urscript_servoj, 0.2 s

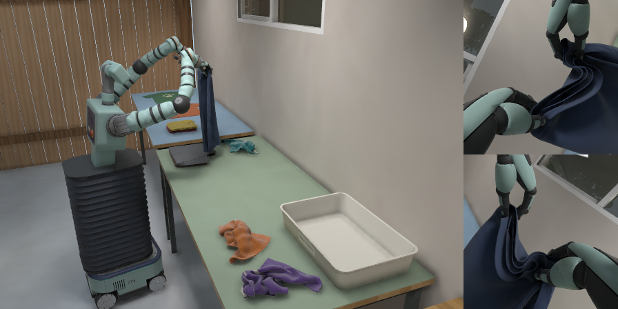R joints 105 52 -34 81 103 -105 66, 596 -123 509, 27 21 -94, 90 28 32, 0, tips 15 52 100, 18 65 105, 3 62 105. L joints 135 34 -73 55 112 -98 56, 599 4 533, 27 16 -95, -90 39 -20, 0, tips 13 -52 100, 18 -65 105, 4 -65 105. Torso joints 213. Base. Camera -311 -2133 939, 43 82 -38, 88 -48 -3
servoj([1.8298, 0.9017, -0.5859, 1.4161, 1.7915, -1.8248, 1.1520]) # right
rq_move(255) # right
set_thumb([0.015, 0.052, 0.100]) # right
set_index([0.018, 0.065, 0.105]) # right
set_middle([0.003, 0.062, 0.105]) # right
servoj([2.3601, 0.5997, -1.2688, 0.9563, 1.9526, -1.7191, 0.9718]) # left
rq_move(255) # left
set_thumb([0.013, -0.052, 0.100]) # left
set_index([0.018, -0.065, 0.105]) # left
set_middle([0.004, -0.065, 0.105]) # left
set_torso([0.213])
set_base([0.000, 0.000, 0.0000])

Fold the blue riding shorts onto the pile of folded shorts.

servoj([1.8019, 0.9176, -0.5608, 1.4168, 1.7787, -1.7961, 1.1052]) # right
set_thumb([0.017, 0.070, 0.089]) # right
set_index([0.017, 0.046, 0.101]) # right
set_middle([0.003, 0.052, 0.102]) # right
servoj([2.3719, 0.5548, -1.2791, 0.9105, 1.9367, -1.7218, 0.9807]) # left
set_thumb([0.017, -0.070, 0.088]) # left
set_index([0.017, -0.044, 0.100]) # left
set_middle([0.004, -0.055, 0.102]) # left
set_base([0.000, 0.000, 0.0002])
